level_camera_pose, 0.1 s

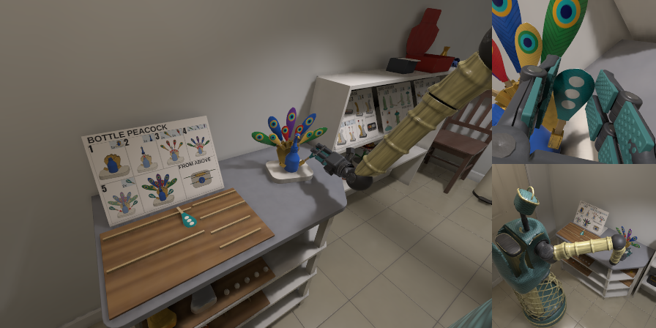R 345 480 864, -34 8 94, 59 79 15, 40. Base. Camera 1376, 2 54 84, 100 -4 0
R586620466466508594559579515040 B500500500

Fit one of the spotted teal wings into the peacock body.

R585621466466508594559579515032
